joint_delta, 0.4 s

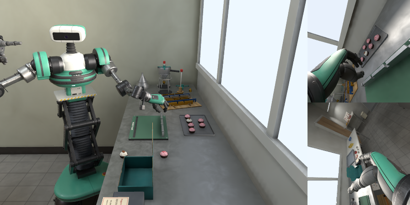R joints 26 63 36 126 78 -82 121, 426 -341 526, 68 73 -4, 66 -63 -40, 96, tips 15 -12 123, 21 106 124, 4 106 125, -13 107 122, -28 104 102. L joints 53 14 -21 62 -35 -105 46, 587 398 120, -31 44 -84, -50 -83 -25, 18, tips 15 -30 124, 24 -64 125, 6 -63 125, -10 -40 66, -22 -39 59. Torso joints 303. Base. Camera 1718 -299 660, -82 46 -35, 49 87 0

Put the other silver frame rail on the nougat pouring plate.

R501501500502500499502500 L502502501505500496495501t500500500i500500500m500500500r500500499l500500500 B499501501
